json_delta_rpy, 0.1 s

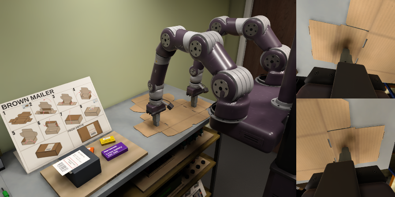R 445 -169 15, 0 0 -100, -6 -100 0, 0. L 464 134 15, 0 0 -100, -5 -100 0, 0. Base. Camera -253 846 682, 66 -60 -46, -69 -73 -3

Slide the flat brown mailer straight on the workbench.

{"right": {"position": {"x": 9.2, "y": 7.6, "z": 0.0}, "rotation": {"roll": -0.2, "pitch": -0.1, "yaw": 1.6}}, "left": {"position": {"x": -1.4, "y": 7.0, "z": 0.0}, "rotation": {"roll": 0.0, "pitch": -0.1, "yaw": 2.1}}}
